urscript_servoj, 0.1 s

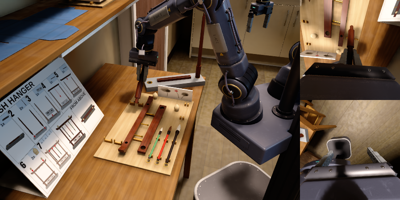R joints -1 2 7 106 -21 76 13, 369 -249 1039, 0 0 -100, 0 -100 0, 110. L joints 24 10 1 106 -29 55 -51, 378 417 941, 3 10 -99, 67 73 10, 17. Torso joints 471. Base. Camera -481 884 1498, 71 -42 -57, -51 -86 -1
servoj([-0.0095, 0.0392, 0.1165, 1.8423, -0.3625, 1.3236, 0.2269]) # right
rq_move(0) # right
servoj([0.4183, 0.1660, 0.0169, 1.8519, -0.5010, 0.9680, -0.8930]) # left
rq_move(216) # left
set_torso([0.471])
set_base([0.000, 0.000, 0.0000])

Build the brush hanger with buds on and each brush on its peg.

servoj([0.4379, 0.1477, 0.0503, 1.8511, -0.3308, 0.8892, -0.9645]) # left
rq_move(255) # left
